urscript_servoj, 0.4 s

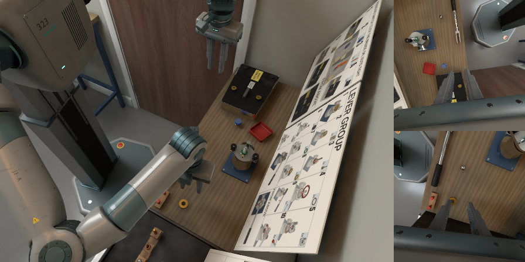R joints 55 39 -64 110 -115 100 153, 554 -203 121, 1 0 -100, 100 -1 1, 43. L joints 113 34 -112 115 104 -75 -27, 535 147 317, 0 0 -100, -98 21 0, 28. Torso joints 847. Base. Camera 661 -497 903, -16 54 -83, 96 29 0
servoj([0.9586, 0.6772, -1.1131, 1.9184, -2.0100, 1.7528, 2.6734]) # right
rq_move(169) # right
servoj([1.9786, 0.6010, -1.9519, 2.0113, 1.8173, -1.3031, -0.4643]) # left
rq_move(200) # left
set_torso([0.847])
set_base([0.000, 0.000, 0.0000])

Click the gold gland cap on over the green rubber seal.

servoj([0.8423, 0.7389, -1.1564, 1.8953, -2.0972, 1.6234, 2.5424]) # right
servoj([1.9777, 0.6001, -1.9526, 2.0090, 1.8169, -1.3036, -0.4657]) # left
set_base([0.000, 0.000, -0.0003])
